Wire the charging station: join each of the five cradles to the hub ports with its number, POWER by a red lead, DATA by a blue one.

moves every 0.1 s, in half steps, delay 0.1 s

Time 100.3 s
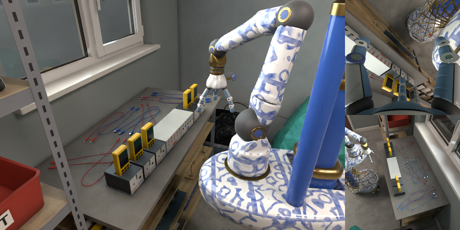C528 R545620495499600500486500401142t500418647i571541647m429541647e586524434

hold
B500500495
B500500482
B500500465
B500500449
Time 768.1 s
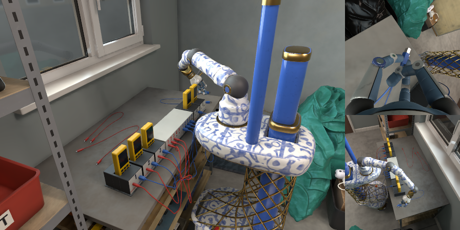C528 R558667650564576494501491400012t500494643i482490595m496516647e534588580

hold
hold
hold
hold
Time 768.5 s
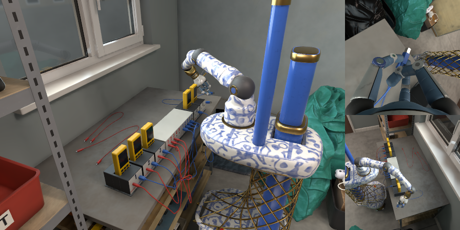C528 R561667649564577494501492400012t500494643i482490595m496516647e536588579

hold
hold
hold
R493484501506512500500
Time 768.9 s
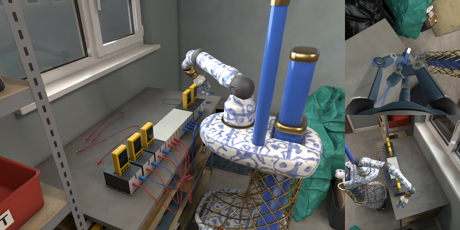C528 R561667649564577494501492400012t500494643i482490595m496516647e536588579

R486468502510528499500
R485460497514542498500
R491460489520552499500
R500468479523558496500
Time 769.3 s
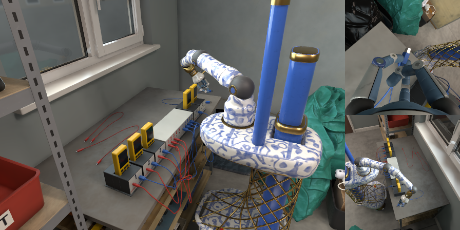C528 R559660648562577487478501402012t500494643i482490595m496516647e538590580

R512478468520562493500
R520486462521562490500
R526492457521562487500
R531496453518562484500
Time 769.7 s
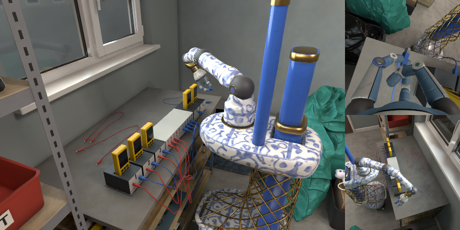C528 R561656641557578473438519424012t500494643i482490595m496516647e540586580

R532500451515562484500
R532502449514562483500
R532502446511562480500
R530502443509562477500e502494499
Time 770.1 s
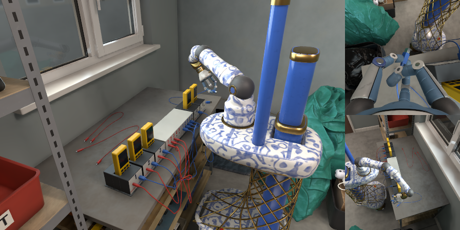C528 R568656629550575457414535463012t500494643i482490595m496516647e541582580

R527504440506562476500e499498498
R519504433503562476500
R513502426500562476500
R498500415499562477500
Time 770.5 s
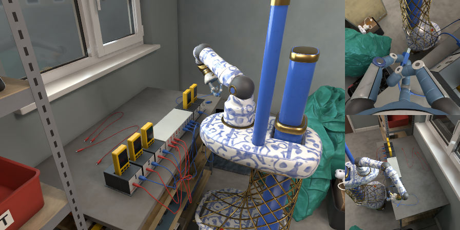C528 R573657614538570439415552506012t500494643i482490595m496516647e541580579

R483500404496562477500
R470502394492560478500e476480481
R460502389489562478500e472480477
R454502394486562480500e479484481
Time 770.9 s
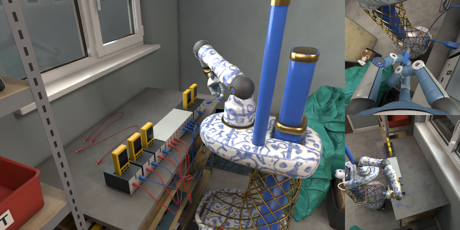C528 R568658592517563424436566540012t500494643i482490595m496516647e536574574

R456504403484562482500
R459510419481562484500
R465514435478562487500
R470516449478562490500
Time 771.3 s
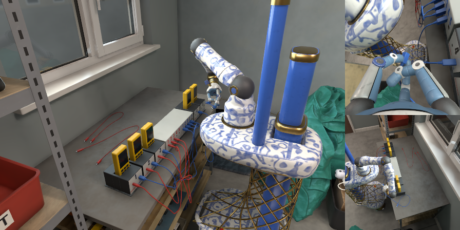C528 R557659572486552416468578554012t500494643i482490595m496516647e535573574

R473520460478562493500
R476522466476564494500e545516530
R475522471476562497500e556512531
R475524474477562501500e571514534
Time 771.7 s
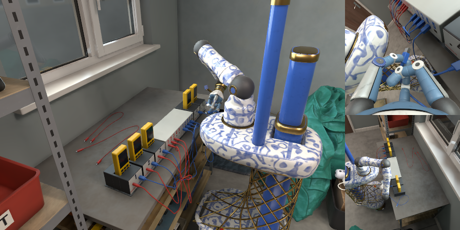C528 R550663564450540423498588547012t500494643i482490595m496516647e543577579

R475526474477562504500e567520532
R475524477478558505500e559528529
R476524481482552507500e569526525
R480520486487544506500e562522520
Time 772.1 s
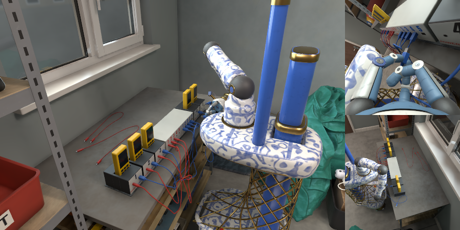C528 R544668559420526446512595529012t500495643i482490595m496516647e558582586

R485514489490532506500
R480512499494516502500
R477510510
R479504510
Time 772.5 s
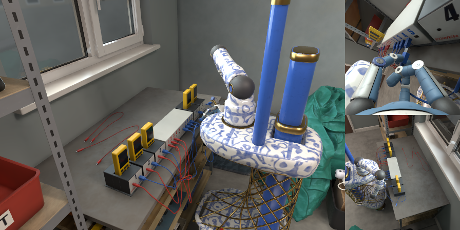C528 R539672559410520462514597519012t500495643i482490595m496516647e562585587

R485500507
R491500505
hold
hold
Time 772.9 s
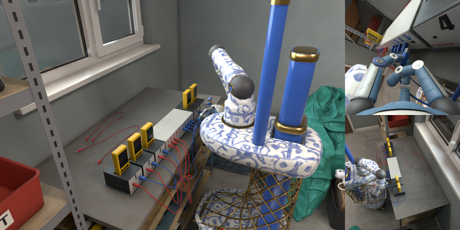C528 R536672560410521461514597520012t500495643i482490595m496516647e560585587

hold
R493504504
R485510507502500499500
R484508509
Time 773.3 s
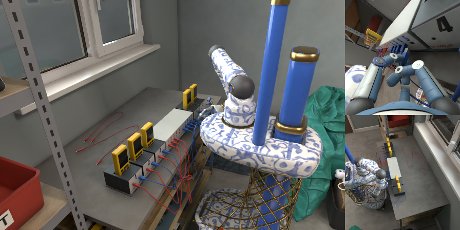C528 R535673561410521462514597520012t500495643i482490595m496516647e560585587

R488502505
R493500504
R494500502
hold
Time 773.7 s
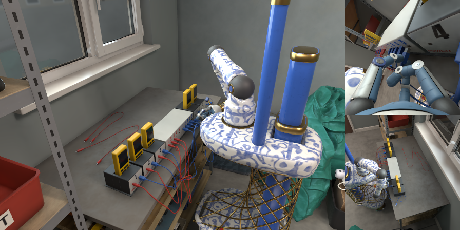C528 R533674562410521462514597520012t500495643i482490595m496516647e559585587

hold
hold
R498498501499500498500
R494498502
R494500502
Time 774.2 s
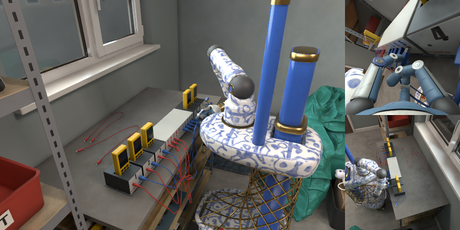C528 R532673563410522461515597520012t500495643i482490595m496516647e558585586

R494500502
R493500504
R493500504
hold
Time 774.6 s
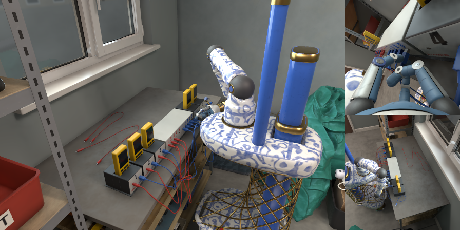C528 R531673563410522461515597520012t500495643i482490595m496516647e558585586

hold
R494500502503500500500
R493500504505498503500
R491500502507498505500
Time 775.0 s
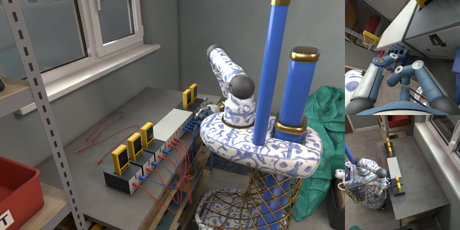C528 R531673564410522461514597522012t500495643i482490595m496516647e557584586

R491500502507500505500
R490502503505500503500
R490502503505500503500
R490500503
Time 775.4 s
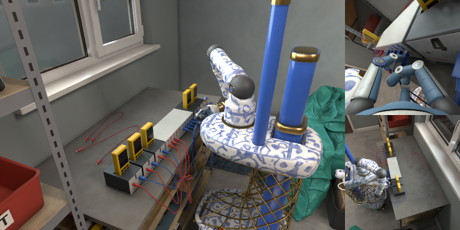C528 R530674564410521461511596526013t500495643i482490595m496516647e558585586

R488500505503500503500
hold
hold
hold
R490500503495500504500
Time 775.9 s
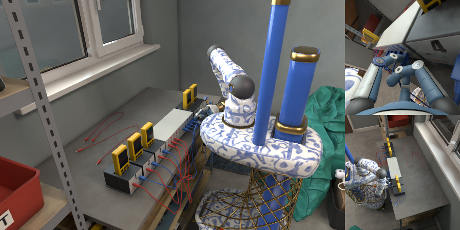C528 R530674564410520461510596527013t500495643i482490595m496516647e558585586

R488500505491500508500
R487500503494500508500
R487500503
hold
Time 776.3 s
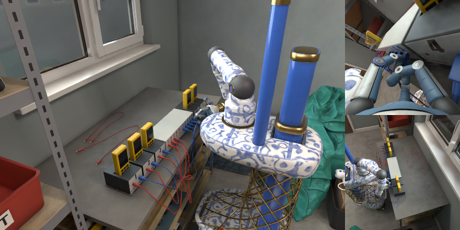C528 R529673564410515460507597523012t500495643i482490595m496516647e559588587

hold
hold
hold
hold
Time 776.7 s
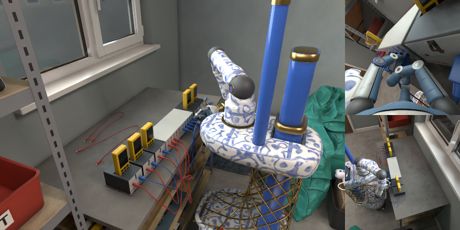C528 R529673564409515461507597523012t500495643i482490595m496516647e559587587

hold
hold
hold
hold
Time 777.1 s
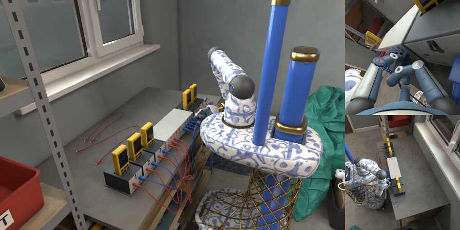C528 R529673564409515461507597523012t500495643i482490595m496516647e559587587

hold
R489500502507500499500
R489498502512500495500
R489498502510498497500
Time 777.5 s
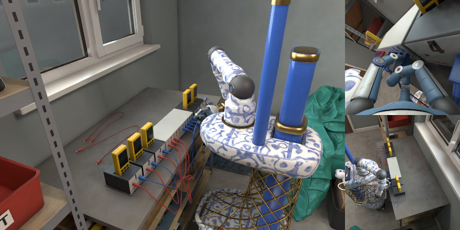C528 R529673564409518461508596526012t500495643i482490595m496516647e558585587

R489500502
R489500502500500500500
hold
hold
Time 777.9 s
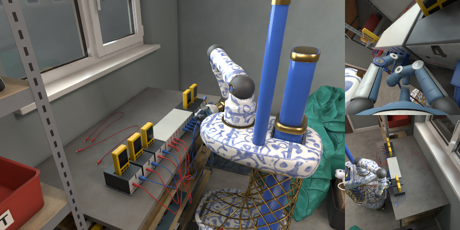C528 R529673564410520461510595528013t500495643i482490595m495516647e558584586

hold
hold
hold
R490500503500500503500
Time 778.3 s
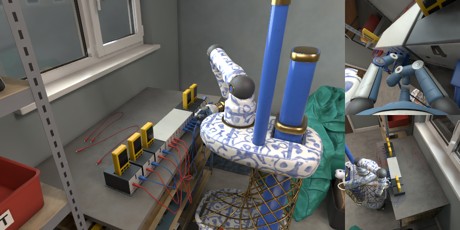C528 R529673564410520461510595528013t500495643i482490595m495516647e558584586

R488500505497500505500
hold
hold
hold
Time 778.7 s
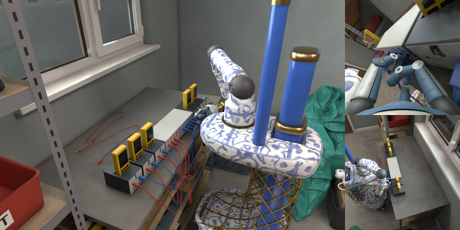C528 R529673564410518460508596527012t500495643i482490595m495516647e558586587

hold
hold
hold
R487500503504502499500
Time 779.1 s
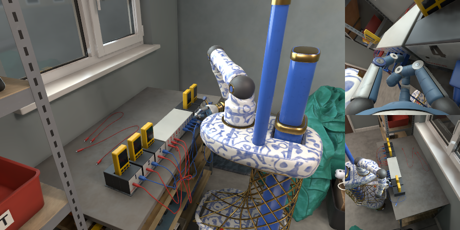C528 R529673564410518461508596527012t500495643i482490595m495516647e558586587

R487500503509502498500
R487500503507500499500
R485502505506500500500
R485502505509500498500
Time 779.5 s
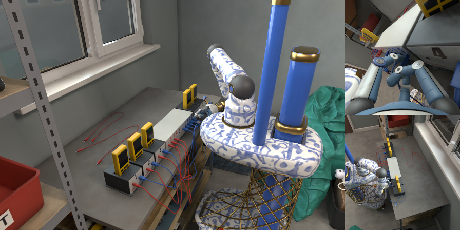C528 R529673565410521461509595531013t500495643i482490595m494516647e558584586

R487502503510502497500e484490493
R487502503497502503500
R487502503484500509500
R487500503492500507500
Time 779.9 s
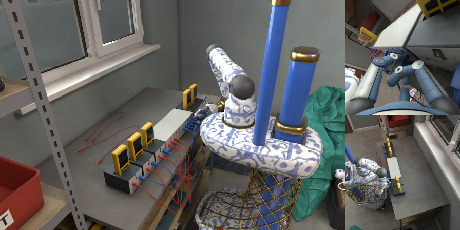C528 R528673565410519461508596528013t500495643i482490595m494516647e557585586

R489500502506500500500
hold
hold
R489502502502502499500
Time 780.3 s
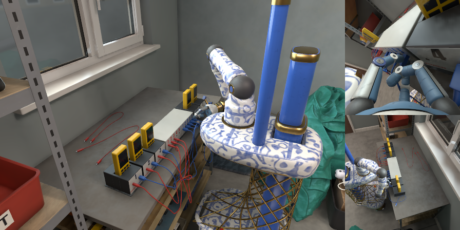C528 R528673565410520461508595530013t500495643i482490595m494516647e557585586

hold
hold
R489502502501500502500
hold
R489500502498500501500
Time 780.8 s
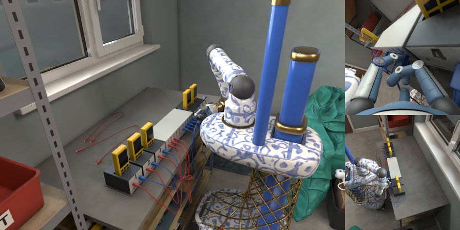C528 R528673565410521462509595531013t500495643i482490595m494516647e557584586

R487500503493500504500
R487500506487500506500
R485500507490502503500
R484500506494502500500
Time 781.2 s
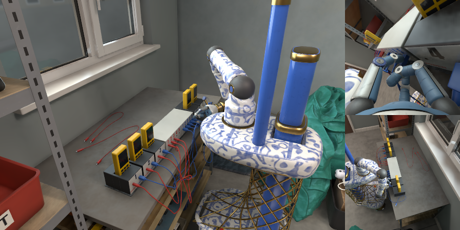C528 R528673565410516460507597524012t500496642i482490595m494516647e558587587

R485500505503502497500t500497499m510480492
R485500505507502496500t500492500
R487500503495500504500t500487501
R493496501484498512500t500490500m511482491e522524510
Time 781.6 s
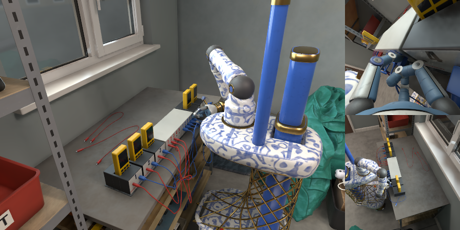C528 R527673565410518461509597525016t500488642i482490595m493514647e557586586

R493498504490498506500t500503496i501500500
R491500502500500503500t500510497e518498503
Rt500510498i501501500
R494498502497498505500i501501501
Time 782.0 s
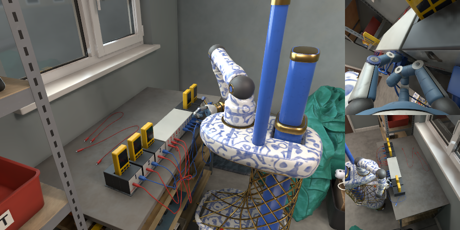C528 R527673565410518462509597524013t500492640i483490595m493513647e561584587

Rt500507498m511482491
Rt500511494i500501502
R500500500500500500500t500513491i499500502m511481491
hold
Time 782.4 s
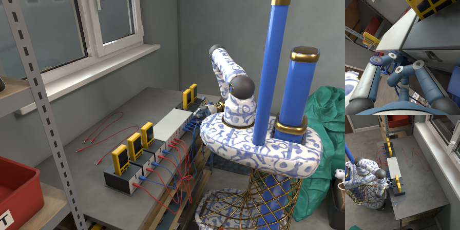C528 R527673565410519462510596525012t500493641i482490596m493514647e561584587

Ri499499500
R498500501t500513491
Rt500501500i500500498
Rt500504498i501500497
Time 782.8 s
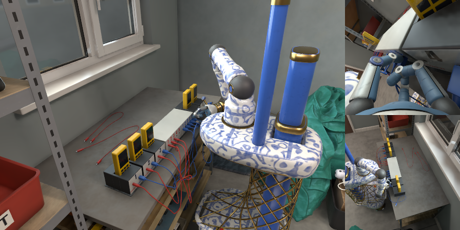C528 R527674565410519462510596525013t500493641i482490596m493514647e561584587

Rt500507494i501500497
Rt500509494
Rt500510493
R496498501t500512492i500500502m510481491
R493498504t500513491i500500503
R491498505t500502501i500500502
R491500505498500501500t500505498i499500502
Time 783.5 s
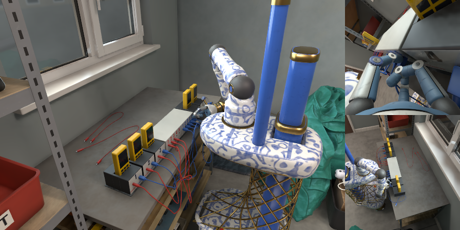C528 R527674565410519462510596525013t500493640i482490595m493513647e560584587

R490500506t500508495
R487498506t500510493
R485498507t500511492i500501500
R485500507498498501500t500512492i501501499
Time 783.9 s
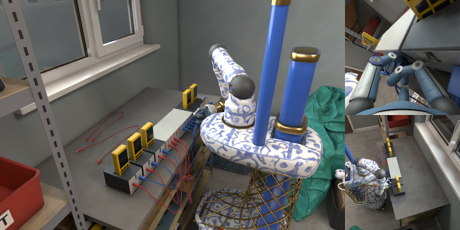C528 R527673566409520463511596524014t500493640i481490596m492513648e560584587

Rt500513491i502501498
hold
hold
hold
hold
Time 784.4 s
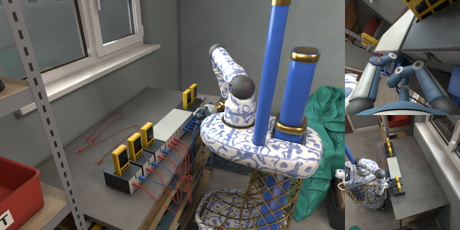C528 R527673566409520463511596524012t500494640i483491593m492514648e560584587

R487500506502500506500
R487502506507504508500
R487502506507506508500t500502500i499499502
R487502506507506508500t500505498
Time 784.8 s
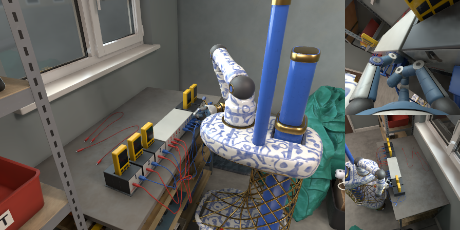C528 R526674566407518467509596527012t500494639i483491594m491514648e562585587

R487502506504504505500t500508496i499499501
Rt500511492
R485500505501502502500t500513491
R487500506t500514491
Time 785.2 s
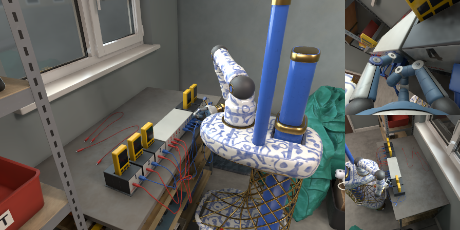C528 R526674566407517468507596529013t500493639i482490595m491513648e563586588

Rt500516490
R498500501500500500500t500518488
Rt500519488
Rt500519487
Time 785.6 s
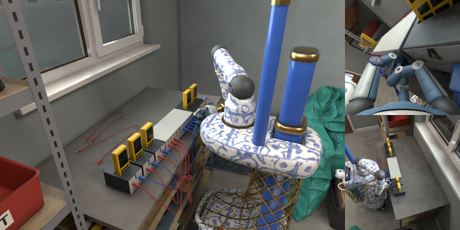C528 R527674566407516468507596529013t500494640i482490595m491514648e563585588

R496502501t500519487
hold
hold
hold
